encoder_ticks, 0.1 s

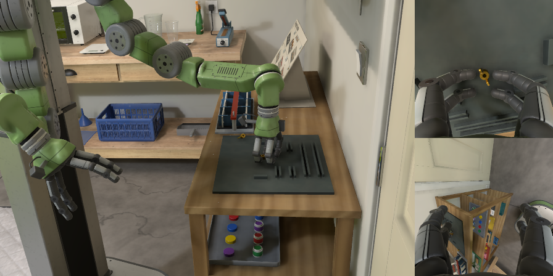R joints 56 -16 -3 144 163 143 -117, 335 -313 128, 56 22 -80, -73 -32 -60, 126, tips 18 -74 147, 18 74 147, -18 74 147, -18 -74 147. L joints -3 21 36 33 145 108 57, 606 167 6, 0 0 -100, 3 100 0, 26, tips 18 21 130, 18 -21 131, -18 -21 130, -18 21 131. Torso joints 791. Base. Camera 937 -977 640, -38 82 -42, 92 39 -6
2691,1865,2012,3687,3897,3677,713,126,18,-74,147,18,74,147,-18,74,147,-18,-74,147,2010,2284,2457,2419,3699,3281,2697,26,18,21,130,18,-21,131,-18,-21,130,-18,21,131,791,0,0,2048

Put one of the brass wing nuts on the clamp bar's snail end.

2692,1865,2012,3688,3897,3678,712,126,18,-74,147,18,74,147,-18,74,147,-18,-74,147,2010,2281,2459,2421,3699,3281,2697,20,18,17,130,18,-17,131,-18,-18,130,-18,17,131,791,0,0,2048
